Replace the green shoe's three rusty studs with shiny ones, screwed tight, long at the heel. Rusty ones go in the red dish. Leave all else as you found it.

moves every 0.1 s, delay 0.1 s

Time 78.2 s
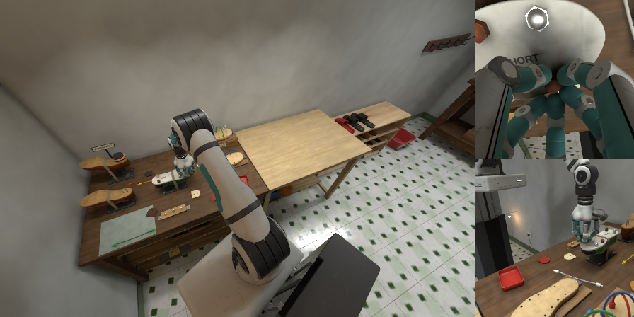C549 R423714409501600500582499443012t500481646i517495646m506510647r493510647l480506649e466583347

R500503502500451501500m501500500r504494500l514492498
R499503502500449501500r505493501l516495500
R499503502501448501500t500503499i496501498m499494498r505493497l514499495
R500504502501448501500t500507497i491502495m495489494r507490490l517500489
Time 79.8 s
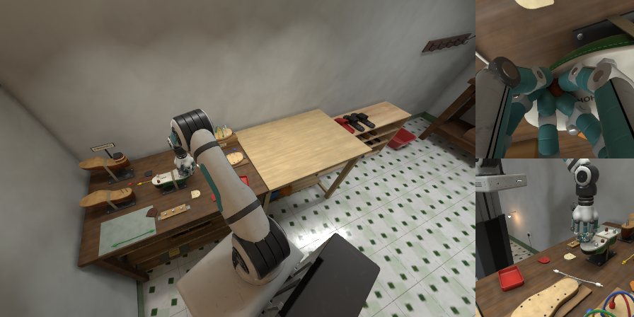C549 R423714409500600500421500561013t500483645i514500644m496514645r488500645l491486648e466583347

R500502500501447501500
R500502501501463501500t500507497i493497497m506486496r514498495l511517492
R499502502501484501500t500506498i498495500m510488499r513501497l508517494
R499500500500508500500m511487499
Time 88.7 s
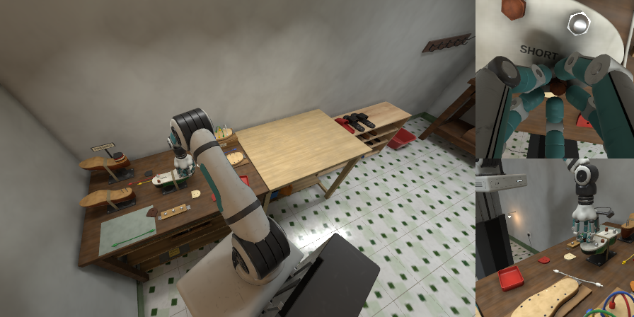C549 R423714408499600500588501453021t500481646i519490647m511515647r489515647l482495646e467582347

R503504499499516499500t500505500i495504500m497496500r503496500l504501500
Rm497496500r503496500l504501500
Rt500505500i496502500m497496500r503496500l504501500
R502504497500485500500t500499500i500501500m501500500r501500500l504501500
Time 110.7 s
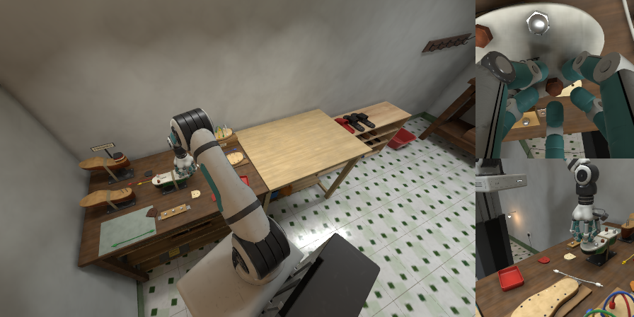C549 R423714409500600500574500433028t500479647i522493646m513518646r487518647l478493646e467583346

R501500499500496500500t500505500i496502500m498497500r503496500l504502500
R501500499500478500500t500505500i496502500m497497500r503496500l504502500
R501499500500459500500t500505500i495502500m497496500r503496500l505501500
R501499500500451500500t500505500i495501500r503495500l505501500
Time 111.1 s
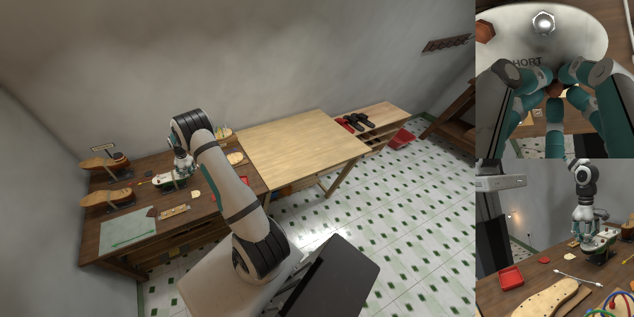C549 R423714409500600500588500452018t500484647i517495647m511515646r490514647l483495646e467583346

R501499499500449500500t500499500i495501500m497496500r503495500l505501500
R501499499500449500500i495501500m497496500r501500499l505502500
R501500500500449500500i497501500m500499500l500501500
R501500500500449501500t500506498i495502497m497496497r506494496l505503497
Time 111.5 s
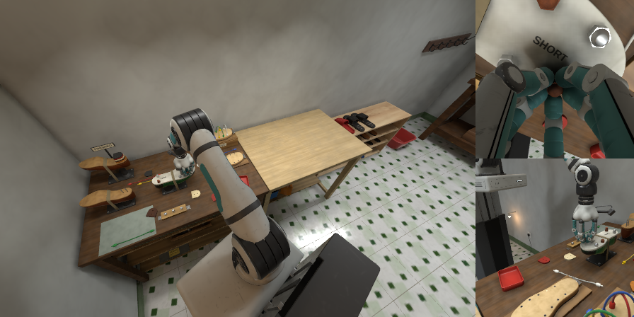C549 R423714409500600500596500528015t500484647i514496648m509512647r490512648l486495648e466583346

R501500500500450501500t500510495i490503493m494492493r509489493l510505493
R501500500500450500500t500512495i486504491m492489492r511486491l514506491
R501499500500449500500
R501499500500449500500t500510495i487504492
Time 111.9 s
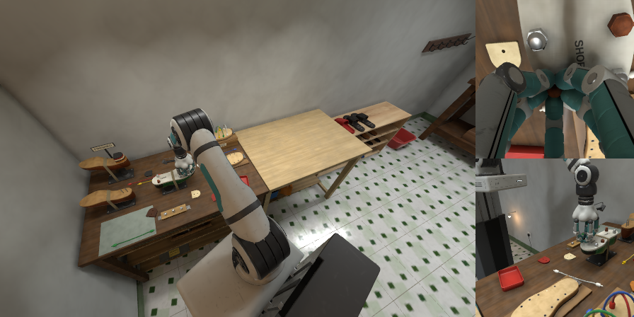C549 R423714409500600500549500587011t500487646i512497646m508511646r491511647l488494646e466583347

R501499500500449500500
R501499500500449500500t500510494
R501499500500449500500
R501499500500450501500
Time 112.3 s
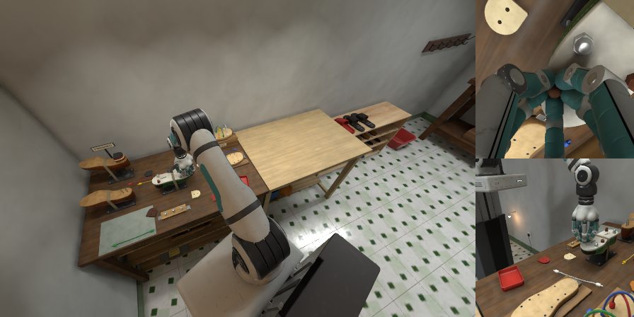C549 R423714409500600500474500596011t500487647i512497646m508511646r491511647l488494646e466583346

R501499500500450501500
R501499500500449500500
R501499500500449500500
R501499500500449500500
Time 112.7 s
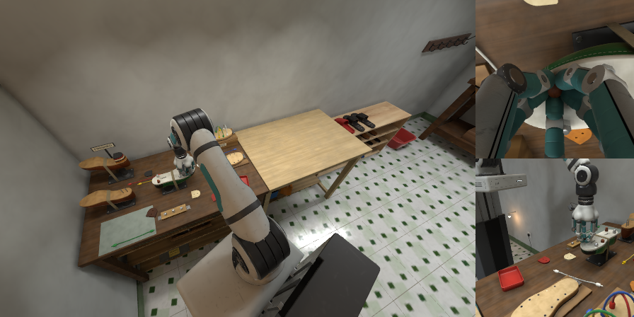C549 R423714409500600500414500550011t500487646i512497646m508511646r492511647l488494646e466583347

R501499500500449500500
R501499500500449500500
R501499500500450500500r510486490l512507492
R501499500500450500500
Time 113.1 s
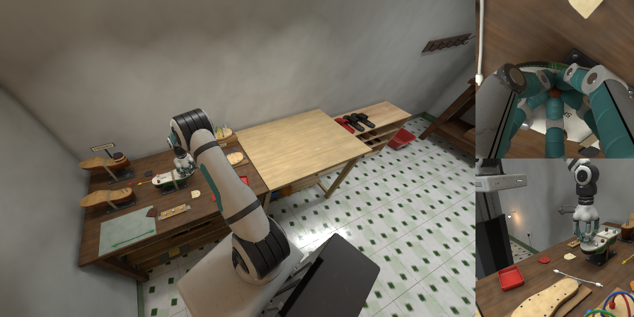C549 R423714409500600500403500475011t500487646i512497646m508511646r492512647l488495646e466583347

R501499499500449500500
R501499499500449501500
R501499499500449501500
R501499500500450500500
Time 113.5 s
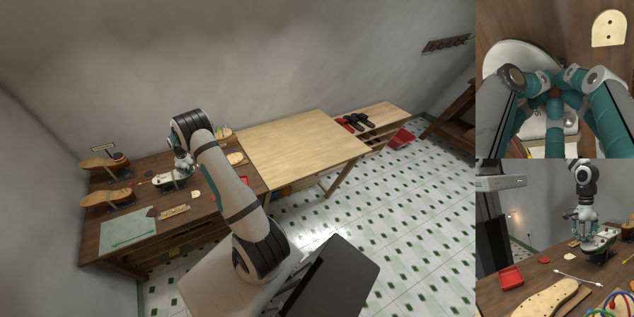C549 R423714408500600500449500414011t500487646i512497646m508511646r492512647l488495646e467583346

R501499500501450500500
R501500499500449500500
R501499499500454500500i488504493m492491494r510485490l512506493
R501499500500473500500
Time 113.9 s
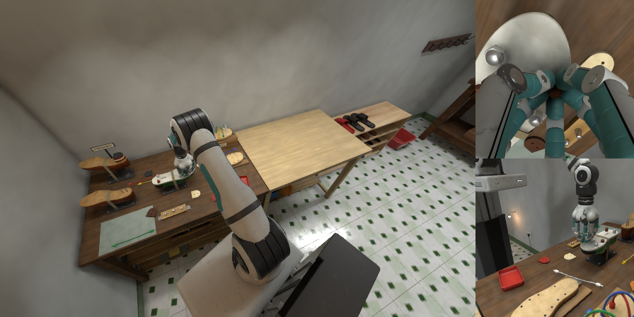C549 R423714409500600500523500403011t500487646i512497646m508511646r492512647l488495646e466583346

hold
R501499499500499500500t500509495i490504494m493493494r509486491l510505494
Rt500507496i493503495m494494495r507488492l508504495
hold
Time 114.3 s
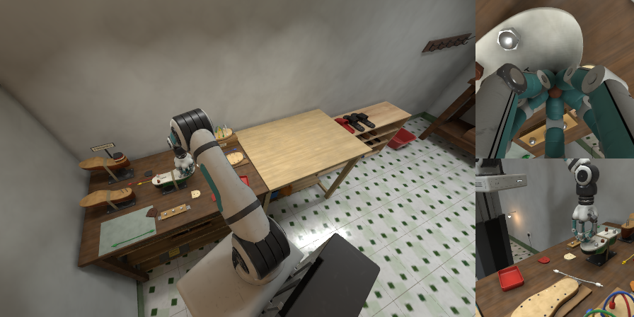C549 R423714409500600500538500407011t500487646i512497646m508511646r492512647l487495646e466583346

R501496500i492503496m494494496
R502489500
R506477499
R513470498500502500500
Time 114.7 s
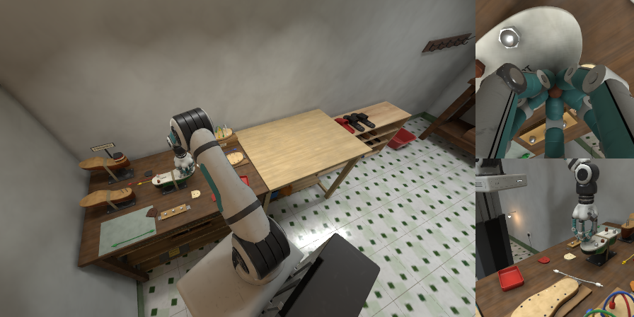C549 R424711408500600500537500407011t500487646i513497646m508512646r491512647l487495646e468579345

R530477497500505500500
R546489496500507500500
R553501496500508500500
R553508496500509500500
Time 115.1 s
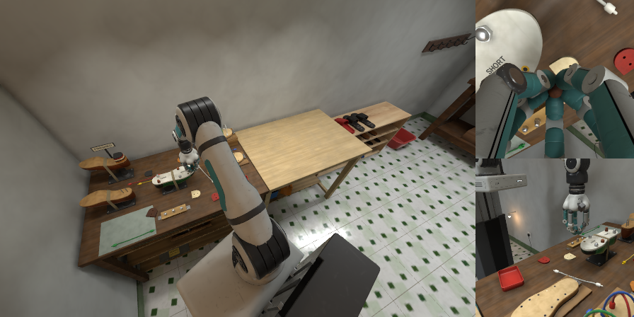C549 R438703407500600500530500405011t500487646i513497647m508512646r491512647l487495646e477569344

R552512496500509500500
R552514495500509500500r508487492l507505496
R552514495500510500500
R552515495500510500500
